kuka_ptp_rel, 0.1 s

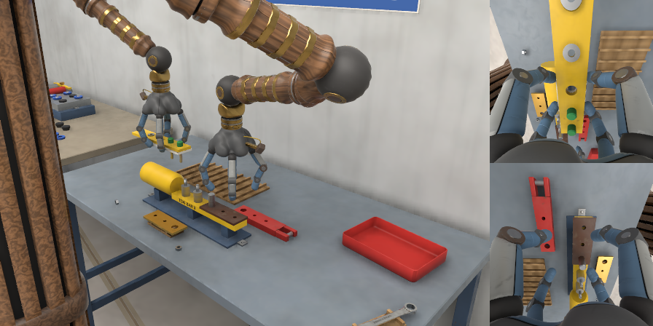R joints 34 63 -115 109 55 -78 -51, 504 -33 157, 1 0 -100, -71 70 0, 106, tips 0 -63 179, 62 1 179, 0 62 179, -63 0 179. L joints 57 89 -131 115 68 -54 -70, 522 322 194, 0 0 -100, 71 70 0, 80, tips 0 50 178, 50 -1 178, 1 -49 178, -49 2 178. Torso joints 634. Base. Camera -339 -927 735, 65 65 -38, 71 -71 0

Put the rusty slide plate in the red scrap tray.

R: PTP_REL {A1 -0.13, A2 -0.58, A3 -0.61, A4 0.52, A5 -0.86, A6 -0.17, A7 1.00}
R: GRIP(106.1)
L: PTP_REL {A1 -0.03, A2 -0.01, A3 0.01, A4 -0.05, A5 0.03, A6 -0.01, A7 -0.02}
L: GRIP(64.6)
